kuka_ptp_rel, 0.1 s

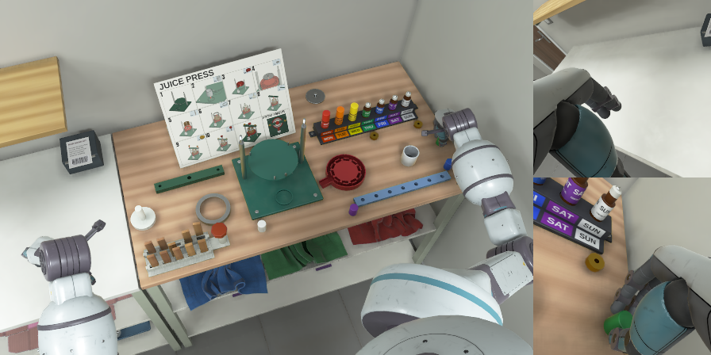R joints -33 38 67 82 30 -63 18, 42 -1022 32, -17 -7 -98, 32 -95 1, 17, tips 22 39 152, 34 76 154, 9 76 154. L joints 69 13 -48 86 27 -94 45, 808 -33 291, 0 0 -100, -100 0 0, 119, tips 21 14 152, 30 -130 154, 6 -130 154. Torso joints 567. Base. Camera 157 163 1406, 23 -48 -84, -91 -41 -1

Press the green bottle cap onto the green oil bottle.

R: GRIP(2.2)
